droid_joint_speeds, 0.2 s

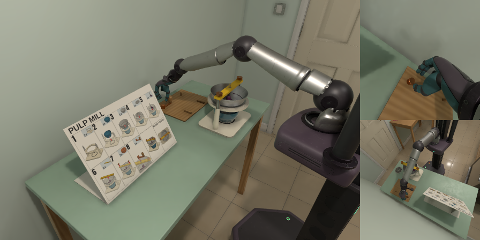R joints -12 74 -1 41 7 27 -9, 807 176 74, 0 0 -100, 96 27 0, 32, tips 15 23 125, 24 70 126, 6 70 125, -10 41 66, -22 39 59. Torso joints 725. Base. Camera -158 860 719, 64 -53 -56, -64 -77 1

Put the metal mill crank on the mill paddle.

[0.00, 0.23, 0.01, -0.13, 0.00, -0.10, -0.01, 0.67, 0.000, 0.000, 0.000, 0.000, 0.000, 0.000, 0.000, 0.000, 0.000, 0.000, 0.000, 0.000, 0.000, 0.000, 0.000, 0.000, 0.000, 0.000, 0.00]
